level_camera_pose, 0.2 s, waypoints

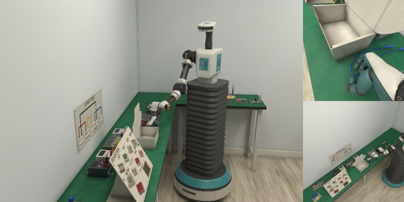R 20 919 2087, 37 91 -22, -84 22 -50, 14, tips 17 27 106, 17 67 107, 7 44 74, -10 40 65, -22 40 58. Base. Camera 920, 0 30 96, 100 1 0
R505730772537591478416522450014t500500500i500500500m500500500r500500500l500500500 B500500500

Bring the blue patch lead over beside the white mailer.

R505730772537590478416522450014i500501500m500499500r500500501l501500501
